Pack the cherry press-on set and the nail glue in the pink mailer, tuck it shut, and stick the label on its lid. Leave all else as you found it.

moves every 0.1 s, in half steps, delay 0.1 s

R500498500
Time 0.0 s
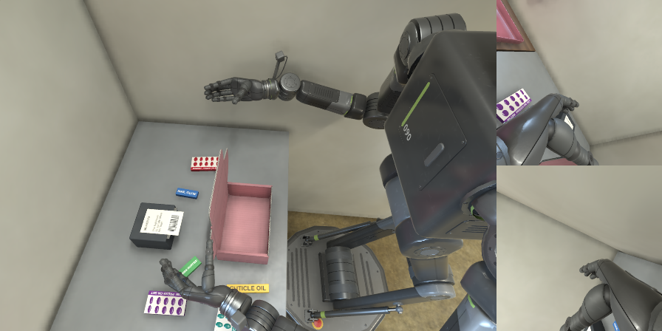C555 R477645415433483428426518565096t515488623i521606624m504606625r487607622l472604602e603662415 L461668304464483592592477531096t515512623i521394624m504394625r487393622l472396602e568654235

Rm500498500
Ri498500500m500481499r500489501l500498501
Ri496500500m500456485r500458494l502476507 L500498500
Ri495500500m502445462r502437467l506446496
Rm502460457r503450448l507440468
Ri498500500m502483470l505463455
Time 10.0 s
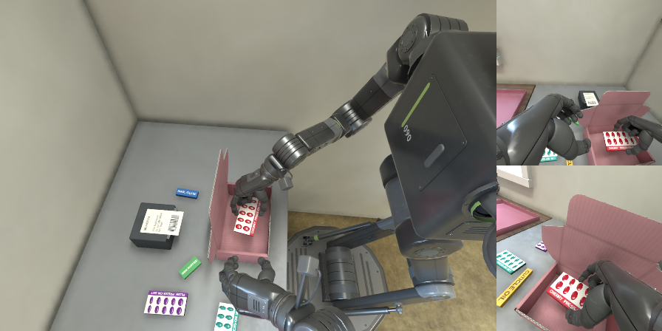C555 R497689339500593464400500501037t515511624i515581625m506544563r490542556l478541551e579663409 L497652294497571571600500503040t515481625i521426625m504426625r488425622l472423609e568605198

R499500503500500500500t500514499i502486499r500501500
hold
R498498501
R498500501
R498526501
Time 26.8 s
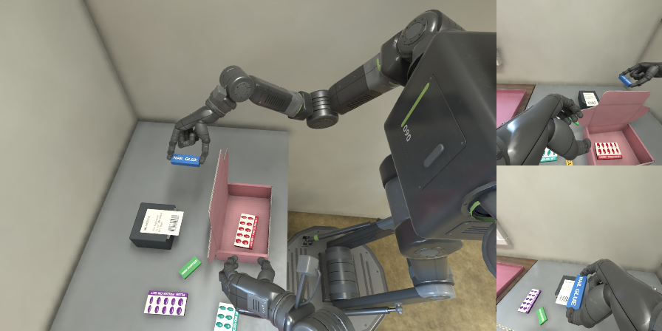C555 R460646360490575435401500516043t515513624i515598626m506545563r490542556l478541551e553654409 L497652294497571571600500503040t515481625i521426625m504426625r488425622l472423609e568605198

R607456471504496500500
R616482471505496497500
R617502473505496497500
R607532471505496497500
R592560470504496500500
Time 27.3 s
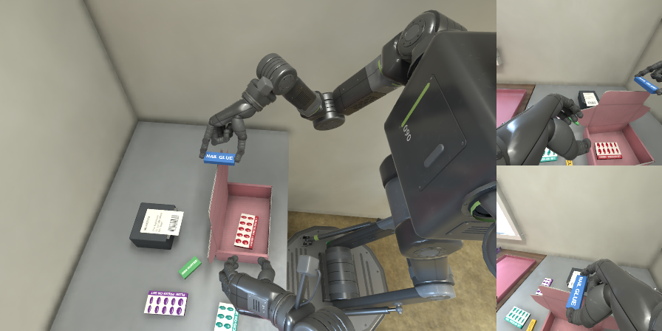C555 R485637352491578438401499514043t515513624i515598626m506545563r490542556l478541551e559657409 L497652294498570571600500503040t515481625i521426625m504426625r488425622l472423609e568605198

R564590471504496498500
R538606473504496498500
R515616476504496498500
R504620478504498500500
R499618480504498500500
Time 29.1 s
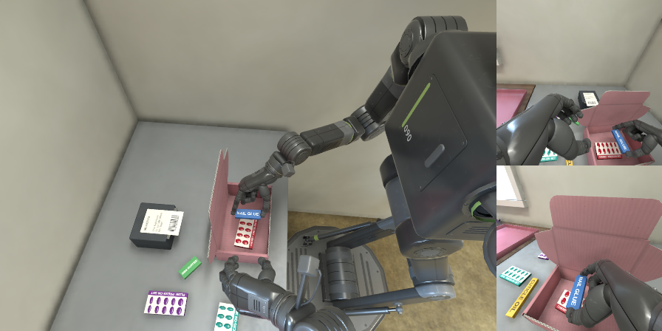C555 R499689340495582443400500509043t515513624i515598626m506545563r490542556l478541551e592665407 L497652294497571571600501503040t515481625i521426625m504426625r488425622l472423609e568605198

R498498501
R500500500
hold
R501520502
R500556500
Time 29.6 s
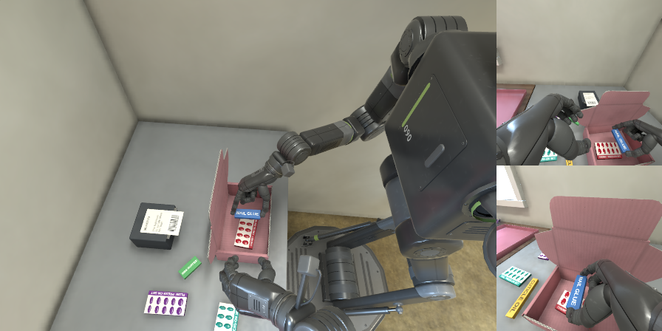C555 R499688340495582443400500509043t515513624i515598626m506545563r490542556l478541551e592665407 L497652294497570571600501503040t515481625i521426625m504426625r488425622l472423609e568605198

R502588499500502500500
R500600500
R501590502
R499566503
R499536503
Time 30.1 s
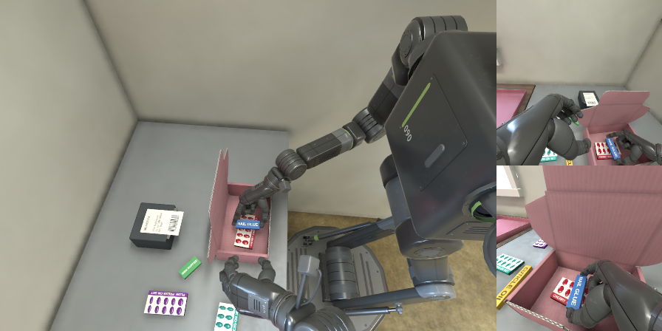C555 R499708340494582443401500510043t515513624i515598626m506545563r490542556l478541551e595665405 L497652294497571571600501503040t515481625i521426625m504426625r488425622l472423609e568605198

Ri500491502r500501500
R501502502
hold
hold
Rt500508500i500492502
Rt500503500i500497501
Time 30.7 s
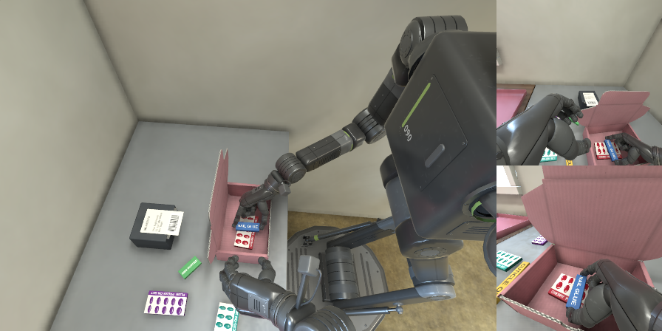C555 R499711340494582443401500510043t515514624i515599626m506545563r490543556l478541551e595666404 L497652294497570571600501503040t515481625i521426625m504426625r488425622l472423609e568605198

Rt500499500i500501500
Rt500499500i500501500
Rt500498500i500502500
R498500501t500498500i500502499
Rt500493500i500502499m500500502r500499501l500499501
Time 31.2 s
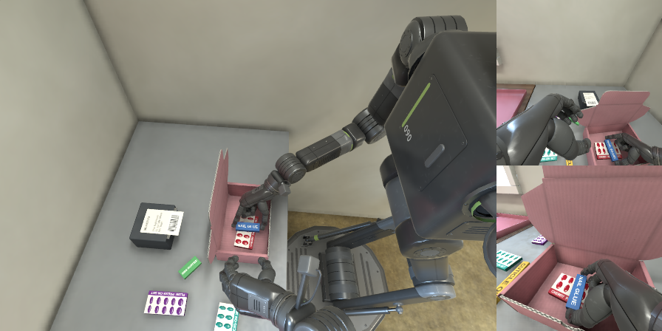C555 R499711340494582443401500510047t515511625i515601625m506545563r490543556l478541551e595666404 L497652294497571571600501503040t515481625i521426625m504426625r488425622l472423609e568605198

Rt500484500i500504499m500499506r500499504l501498503
Rt500484500i500507498m500500506l500498505
Rt500487499i500506498m500500506r500499507
Rt500493498m500500505r500499505l500500502
Rt500495499m500499504r500499504l501500502
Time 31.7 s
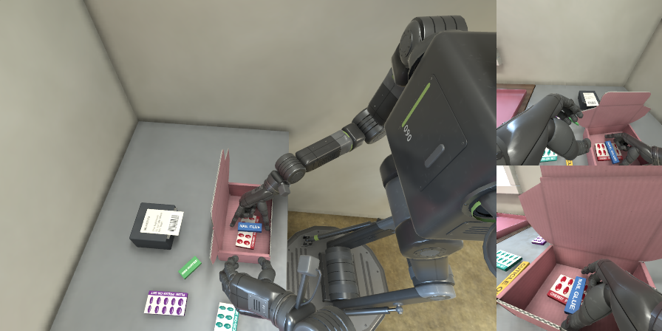C555 R499712340494582443401500510067t515493624i515606624m506544570r490541563l478539556e595666404 L497652294497571571600501503040t515481625i521426625m504426625r488425622l472423609e568605198

R501494502r500500502
R501474502m500500502l500500502
R499448503i500499500m500500501r500500501l500500502
R498414501i500498501
R500392500t501501500i500497501e488498511
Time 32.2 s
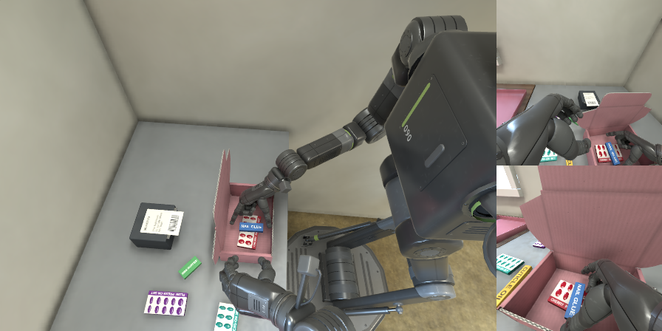C555 R499705340494582443401500510070t515489623i515605624m506543574r490540566l478539559e595665405 L497652294497571571600501503040t515481625i521426625m504426625r488425622l472423609e568605198

R504378500t500501501e482498509
R508386503
R508422503
R503466501
hold
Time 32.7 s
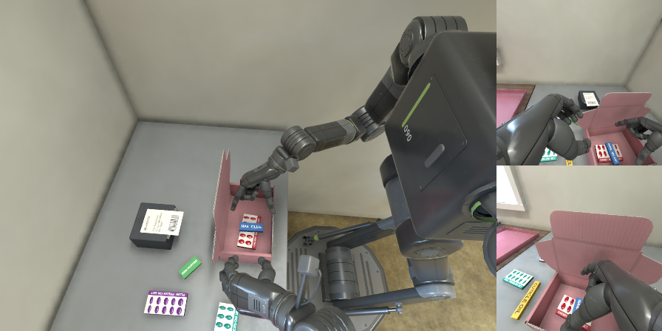C555 R501682340494582443401500511068t515490624i515602625m506543574r490540566l478539559e592665406 L497652294497570571600501503040t515481625i521426625m504426625r488425622l472423609e568605198

hold
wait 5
Rm500500501
Ri502501500m500501511r500500503l501500501
Rt500499500i504502500m499511532r499501525l501498515
Rt500498500i505503500m498539546r497526550l499509538
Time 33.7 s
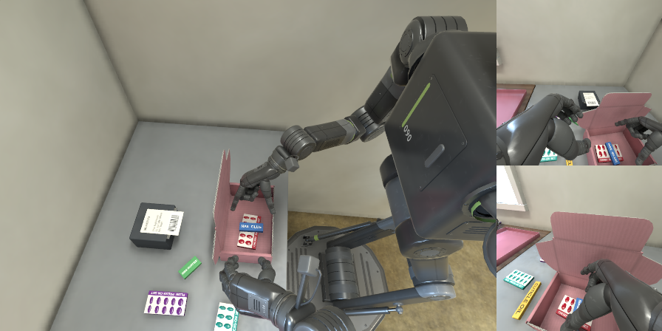C555 R500682340494582443401500510068t515490624i516603625m506543582r490540569l479539560e592665406 L497652294497571571600501503040t515481625i521426625m504426625r488425622l472423609e568605198

Rt500497499m498559536r495553550l495542546
Rm499550517r498563527l492566525
Rm500525502l492553503
Rm500509499r502516498l499524494
Rr501506499l500507497
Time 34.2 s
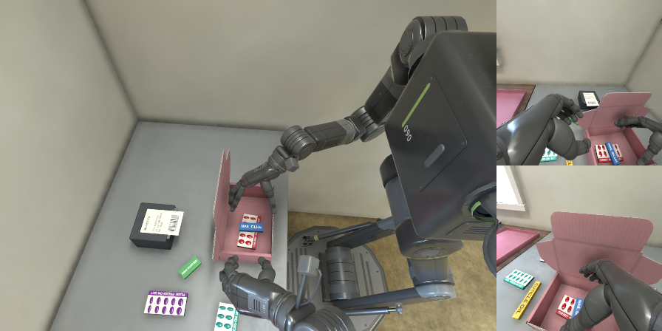C555 R500682340494582443401500510096t515488623i521604625m504604626r487603622l471600604e592665406 L497652294497571571600501503040t515481625i521426625m504426625r488425622l472423609e568605198

Rm500502500l501503498
hold
B495503493
B484510479
B472518461
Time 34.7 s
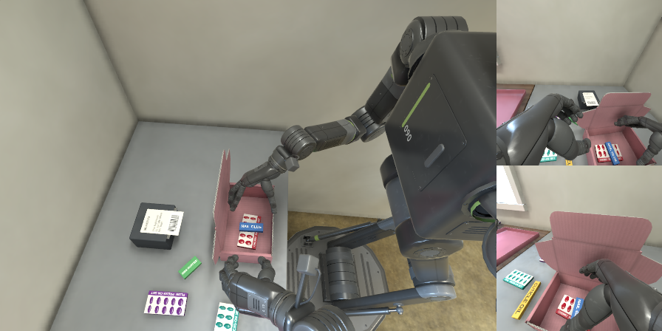C555 R501682341494582443401500511096t515488623i521604625m504607625r488607622l473601604e593665406 L497652295498571571600500502040t515481625i521426625m504426625r488425622l472423609e568605198

R509496495 B462526446
B455531436
B449535429
B448536427
B450535429
